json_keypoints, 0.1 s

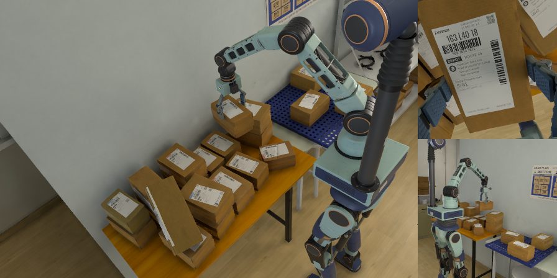R 568 109 1064, 0 0 -100, -20 -98 -1, 108. Base. Camera -325 888 2027, 60 -41 -68, -68 -72 -16
{"arm": {"points": [567.0, 108.9, 1183.7, 580.2, 172.2, 1064.0, 554.9, 46.6, 1063.3]}, "base": [0.0, 0.0, 0.000]}

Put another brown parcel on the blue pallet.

{"arm": {"points": [544.8, 60.8, 1184.7, 565.8, 119.2, 1065.0, 525.0, 3.4, 1064.4]}, "base": [0.0, -0.2, 0.000]}
